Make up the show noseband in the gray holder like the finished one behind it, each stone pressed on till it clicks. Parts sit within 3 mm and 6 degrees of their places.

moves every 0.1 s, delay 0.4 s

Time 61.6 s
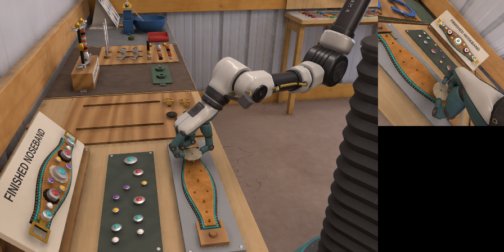C527 R504615433497600499408497460025t516520606i517574608m506545563r490542556l478541551e596573485

R503498490
hold
hold
hold
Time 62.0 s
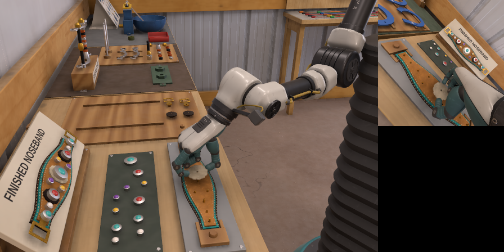C527 R506616415497600499408497460025t516520606i517574608m506545563r490542556l478541551e597568470

hold
hold
hold
R502498501
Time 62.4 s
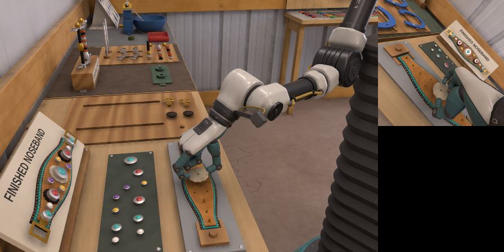C527 R506615414497600499408497460025t516520606i517574608m506545563r490542556l478541551e597567468

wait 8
R501503499
R501507499
R501509500
R501507500
hold
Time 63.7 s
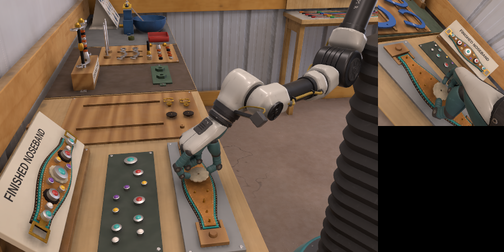C527 R506615414497600499408497460025t516520606i517574608m506545563r490542556l478541551e597567468

hold
hold
Rt500502500i500497499
Rt500499500i500499500
